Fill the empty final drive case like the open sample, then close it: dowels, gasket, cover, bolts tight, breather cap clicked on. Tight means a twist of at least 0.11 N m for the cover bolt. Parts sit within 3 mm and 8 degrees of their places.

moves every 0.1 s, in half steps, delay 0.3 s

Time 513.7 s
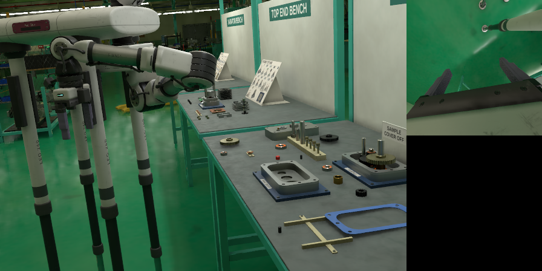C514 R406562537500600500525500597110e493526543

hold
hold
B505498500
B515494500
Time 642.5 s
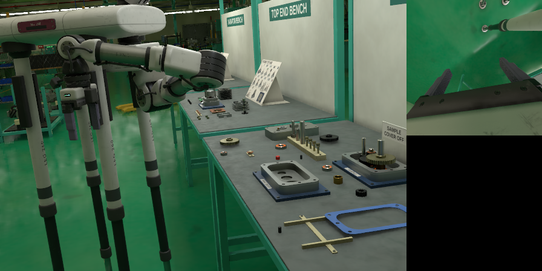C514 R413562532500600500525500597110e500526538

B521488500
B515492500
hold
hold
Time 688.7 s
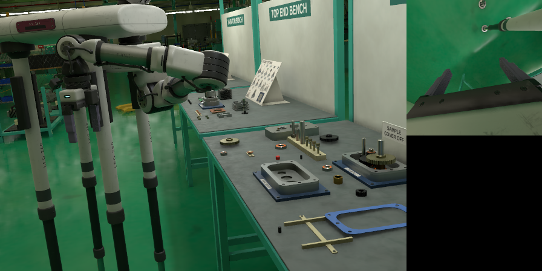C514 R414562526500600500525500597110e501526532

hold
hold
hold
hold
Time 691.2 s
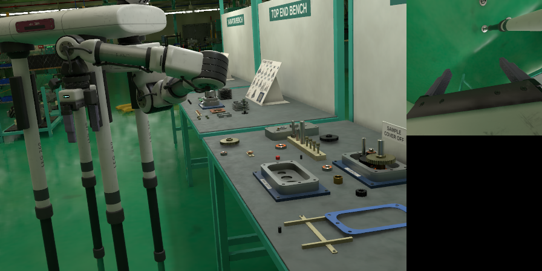C514 R412562527500600500525500597110e498526534

hold
hold
hold
hold
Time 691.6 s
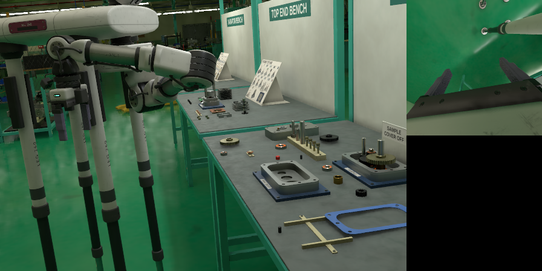C514 R406562532501600500525500597110e494526537

hold
hold
hold
B500501500
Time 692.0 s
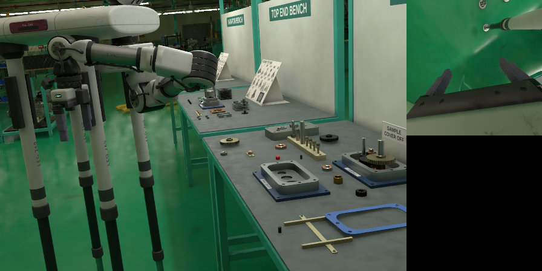C514 R407562531500600500525500597110e494526537

B497506500
B493514500
B491519500
B492516500
hold
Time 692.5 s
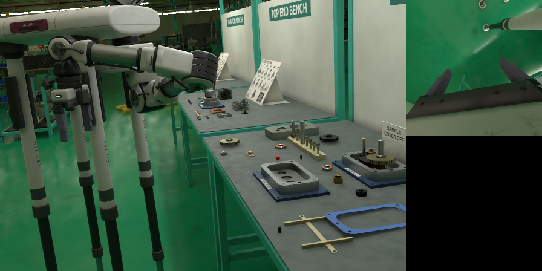C514 R407562532500600500525500597110e494526539

hold
hold
hold
hold
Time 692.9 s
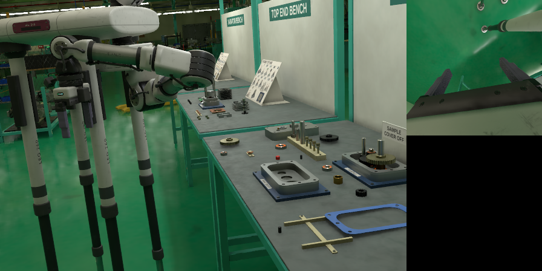C514 R406562539500600500525500597110e493526544

hold
hold
B504498500
B514493500
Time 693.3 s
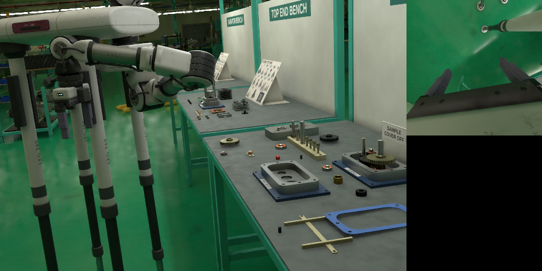C514 R406562538500600500525500597110e493526544

B522488500
B522488500
hold
hold
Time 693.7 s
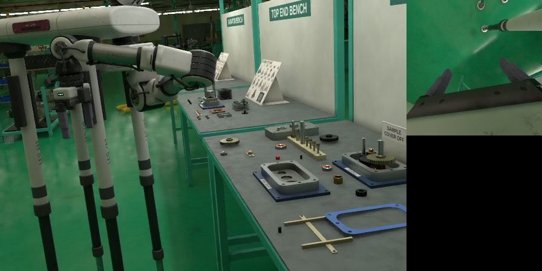C514 R408562536501600500525500597110e497526540

hold
hold
hold
hold
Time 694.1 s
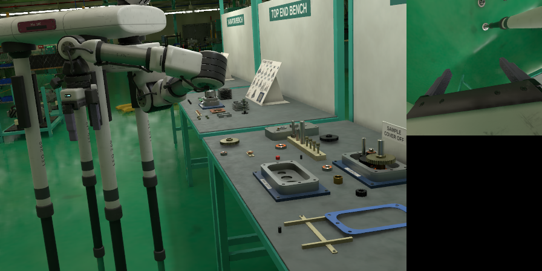C514 R413562532500600500525500597110e500526538

hold
hold
hold
B504499500
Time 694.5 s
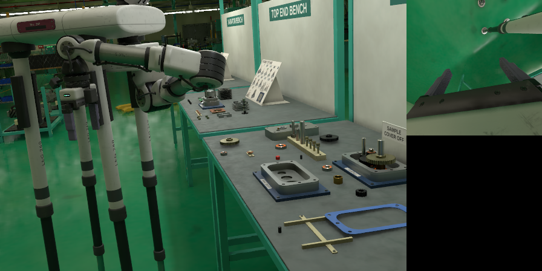C514 R412562532500600500525500597110e499526538

B512495500
B521492500
B521492500
B512495500
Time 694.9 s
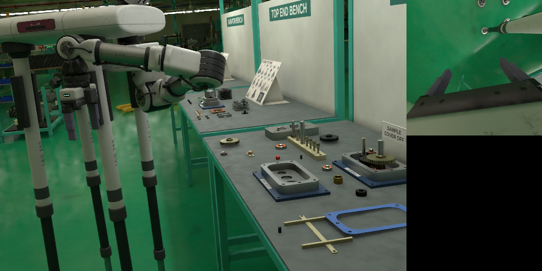C514 R413562532501600500525500597110e501526537

hold
hold
hold
hold
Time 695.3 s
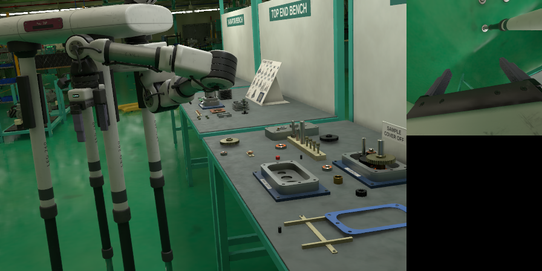C514 R420562527500600500525500597110e506526533

hold
hold
hold
hold
